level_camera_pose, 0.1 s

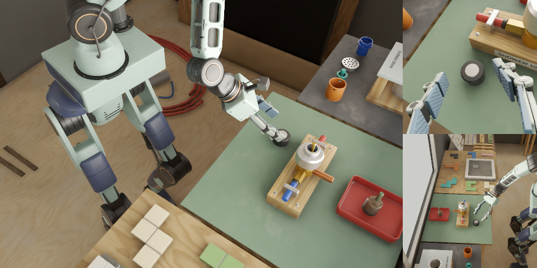R 197 770 660, 68 73 6, 9 0 -100, 74. Base. Camera 851, 0 78 63, 100 0 0
R549692415568573506509500400074 B500500500

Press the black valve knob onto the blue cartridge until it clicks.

R549692415568573506508501400074
